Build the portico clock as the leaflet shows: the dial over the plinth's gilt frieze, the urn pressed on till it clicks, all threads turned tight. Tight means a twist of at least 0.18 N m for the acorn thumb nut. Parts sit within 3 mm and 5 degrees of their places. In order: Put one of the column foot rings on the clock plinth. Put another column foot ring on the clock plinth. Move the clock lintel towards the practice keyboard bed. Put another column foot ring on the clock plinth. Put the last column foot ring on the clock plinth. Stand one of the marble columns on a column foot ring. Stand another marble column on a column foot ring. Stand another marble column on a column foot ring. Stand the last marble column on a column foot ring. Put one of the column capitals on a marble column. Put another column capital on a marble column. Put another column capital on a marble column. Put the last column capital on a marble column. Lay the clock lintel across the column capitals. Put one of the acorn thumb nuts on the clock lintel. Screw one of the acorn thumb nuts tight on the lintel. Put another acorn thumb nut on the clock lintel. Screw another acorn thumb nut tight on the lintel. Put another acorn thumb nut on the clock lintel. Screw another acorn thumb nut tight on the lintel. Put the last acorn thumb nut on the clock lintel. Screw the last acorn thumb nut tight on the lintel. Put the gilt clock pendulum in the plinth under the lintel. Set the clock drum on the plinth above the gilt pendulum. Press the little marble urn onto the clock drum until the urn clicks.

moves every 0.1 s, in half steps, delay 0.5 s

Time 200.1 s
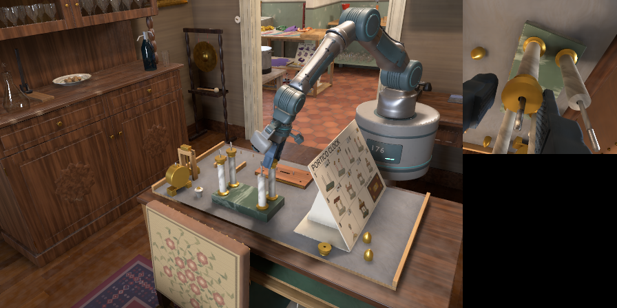C527 R524650520473596510448495415046e609543565

R566434408515448489500
R571446402517444490500
R572462400519440491500
R573472398518438492500
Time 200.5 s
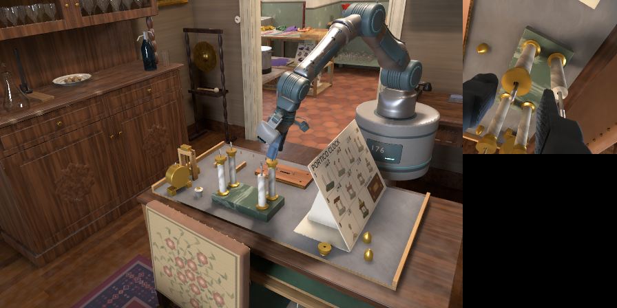C527 R530636512476596511463501407046e613540563

R571494397515440495500
R569510397514442497500
R563536401512444498500
R558556407510446498500
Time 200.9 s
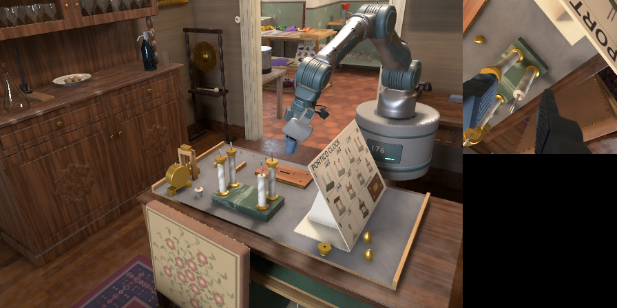C527 R543625492478597513502514401046e620543553

R547580422508450497500
R537596437507456494500
R527612455506464492500
R521620470504470491500
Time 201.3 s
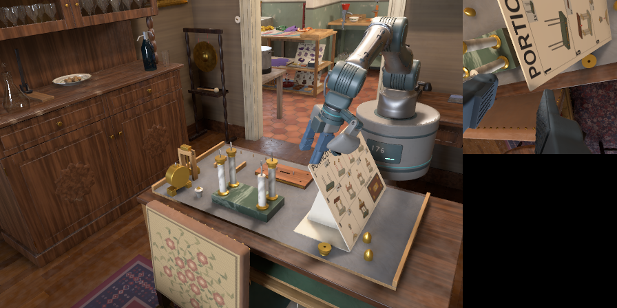C527 R557627470474596514542524413046e626553541

R515622485504474491500
R512618496503480488500
R511606505502486490500
R508586508503490493500
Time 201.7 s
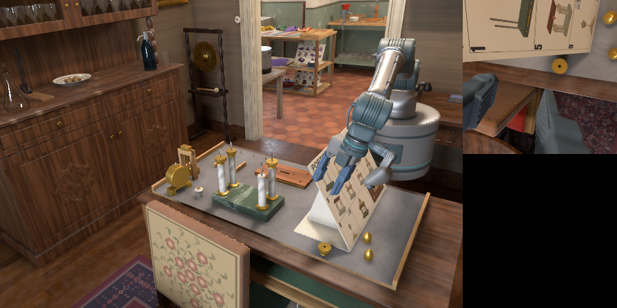C527 R565646456474596512569527432046e628569531

R508556508502494496500
R505534509501498498500
R503512508
hold
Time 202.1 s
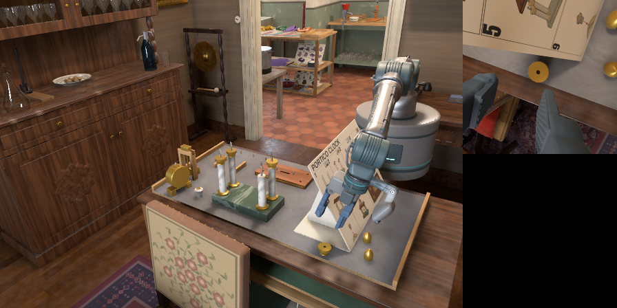C527 R568671453480597511580523444046e626584527

hold
hold
hold
R500498504
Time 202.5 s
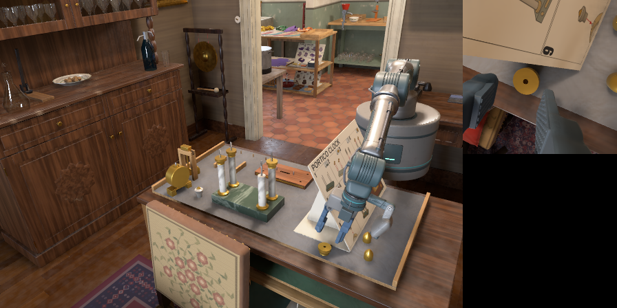C527 R569680454481597512582522447046e625590527

R500498506
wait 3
R500502504
R500508506
R497516507501498498500
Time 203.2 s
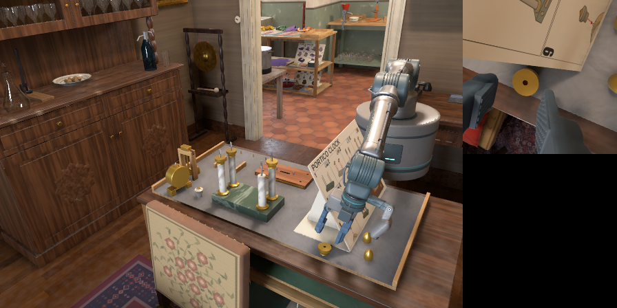C527 R568680454481597512582522447046e625589527

R495522507
R494530508
R494534508
R494534508
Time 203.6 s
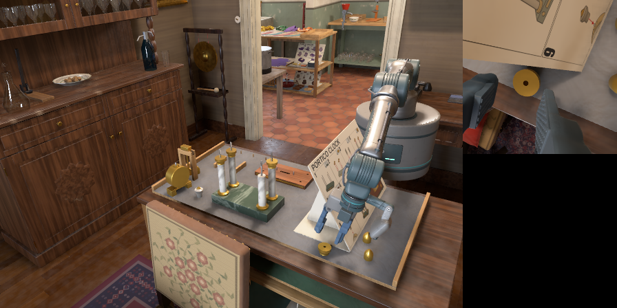C527 R568681455481597512582522447046e625590527

R496532509
R496524509
R497518507
R497512507
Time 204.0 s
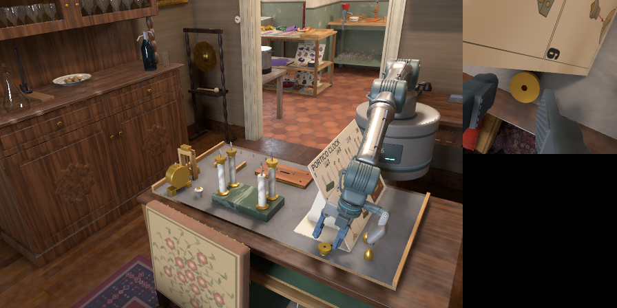C527 R567687455482598512582522448046e624596527

R499510508
hold
R502500505
R502496505499500502460
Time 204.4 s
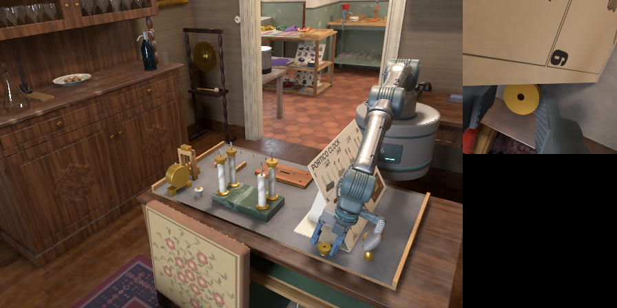C527 R565693456482598512582522448046e623602527

R502496505500500500460
R502494505498500499460
R506502507498500499490
R511516505499500497490
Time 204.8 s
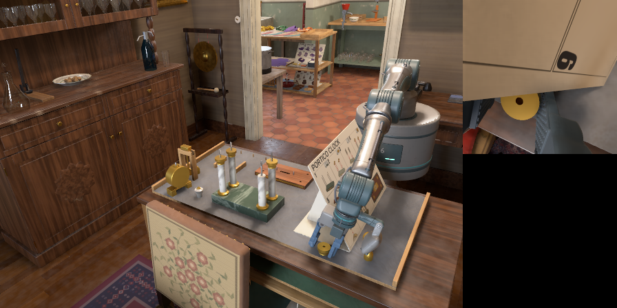C527 R565695456482598512582522448046e623603527

R505518504501500498495
hold
hold
hold
